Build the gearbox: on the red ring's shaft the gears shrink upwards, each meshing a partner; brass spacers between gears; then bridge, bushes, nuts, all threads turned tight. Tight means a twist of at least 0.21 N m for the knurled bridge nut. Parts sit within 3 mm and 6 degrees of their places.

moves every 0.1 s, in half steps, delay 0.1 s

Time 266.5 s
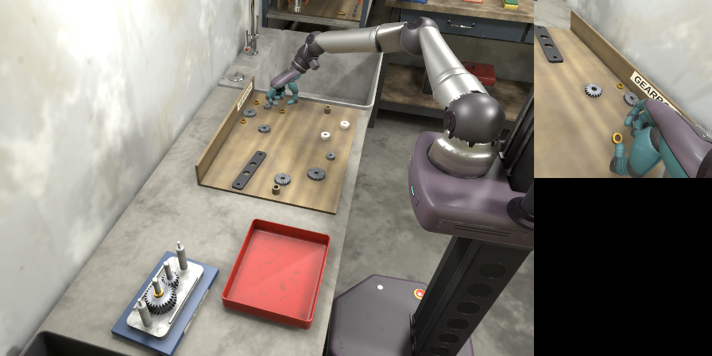C543 R515705560502598482401500487019t517524606i517570607m506543574r490540566l478539559e603623523

R502528498
R502516498
R502512498
hold
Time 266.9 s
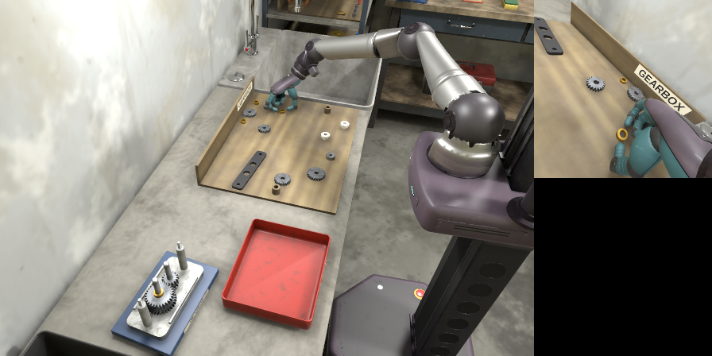C543 R515709560502598482401500487019t517524606i517570607m506543574r490540566l478539559e602626523

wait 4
R502498496
R500498494
hold
hold
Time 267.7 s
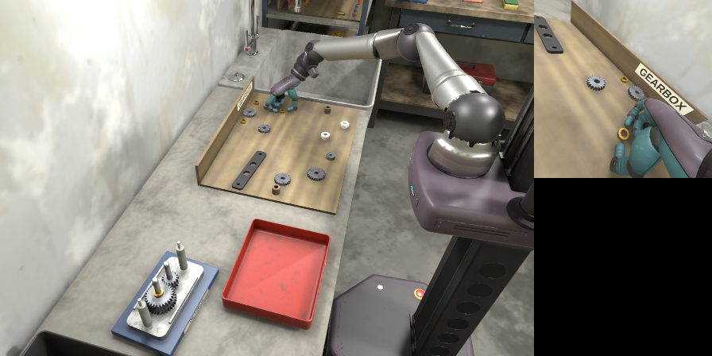C543 R515709560502598482401500487019t517524606i517570607m506543574r490540566l478539559e602626523

hold
Rt500505500i500495500
hold
R502500496i500495500
Ri500495500
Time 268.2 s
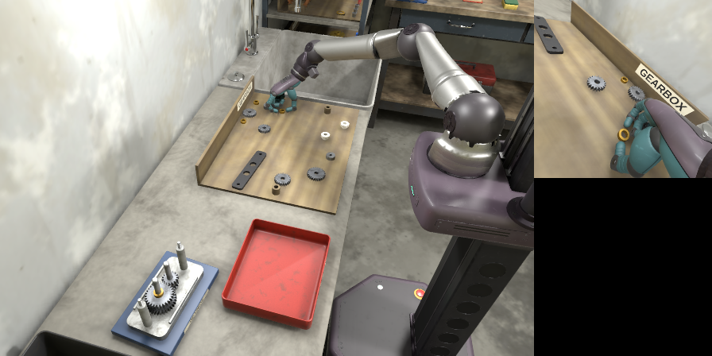C543 R515709560502598482401500487013t517528606i517566608m506543574r490540566l478539559e602626523

Rt500501500i500495500
Rt501502500i501495500
Rt501503500i501495500
Rt500499500i500499500
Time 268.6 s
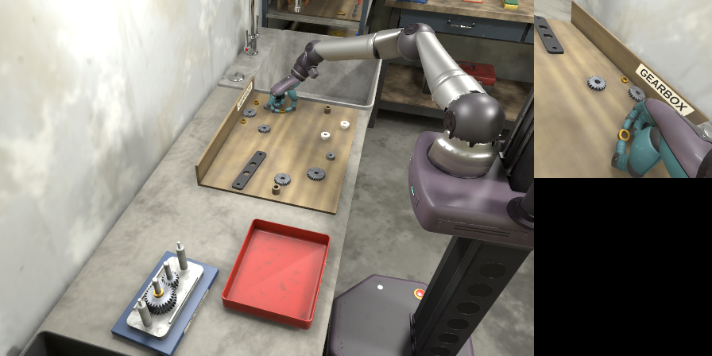C543 R515709560502598482401500487008t517529606i518561608m506543574r490540566l478539559e602626523

Rt500502499i500498498m500500499r500500499l501500499
Rt500504498i500497497m500500497r500500497l501500497
R502498498
R502492498t500504499i501495498m500500497r500500497l501500497
